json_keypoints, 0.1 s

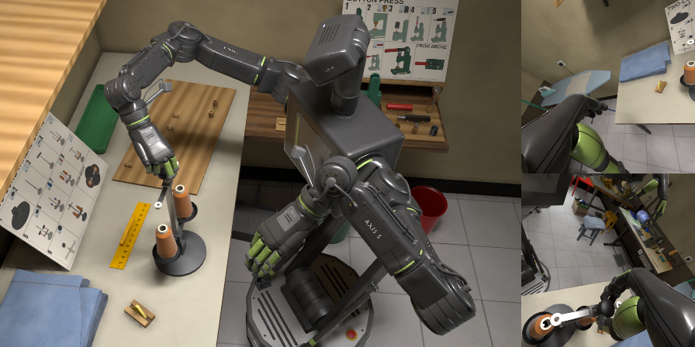R 460 -105 377, 1 -1 -100, -25 97 -1, 22, tips 15 28 124, 24 64 125, 6 66 125, -10 43 56, -22 41 51. L 342 258 447, 0 -1 -100, -100 0 0, 96, tips 15 12 123, 21 -106 124, 4 -106 125, -13 -107 122, -28 -104 102. Base. Camera 633 724 1311, -31 -58 -75, -89 45 2
{"right": {"points": [458.2, -104.5, 497.4, 465.0, -125.7, 377.6, 454.4, -84.6, 377.2], "thumb": [14.8, 27.6, 124.0], "index": [23.6, 63.9, 125.1], "middle": [6.4, 66.3, 125.0], "ring": [-9.9, 42.7, 55.8], "little": [-21.7, 41.5, 50.9]}, "left": {"points": [342.8, 258.7, 567.2, 284.2, 257.8, 447.5, 400.2, 257.7, 446.9], "thumb": [15.1, 12.0, 123.1], "index": [21.1, -105.7, 124.2], "middle": [4.0, -106.2, 125.3], "ring": [-12.5, -106.9, 121.5], "little": [-28.1, -104.4, 102.2]}, "base": [0.0, 0.0, 0.000]}

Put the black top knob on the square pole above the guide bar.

{"right": {"points": [457.5, -104.6, 496.3, 462.5, -118.6, 376.5, 455.6, -92.0, 376.2], "thumb": [16.1, 38.6, 121.2], "index": [22.7, 58.5, 123.5], "middle": [6.3, 60.8, 123.0], "ring": [-10.1, 42.1, 56.3], "little": [-21.0, 40.6, 51.6]}, "left": {"points": [342.9, 258.9, 567.2, 284.3, 257.9, 447.5, 400.3, 257.9, 446.9]}, "base": [0.1, 0.0, 0.000]}
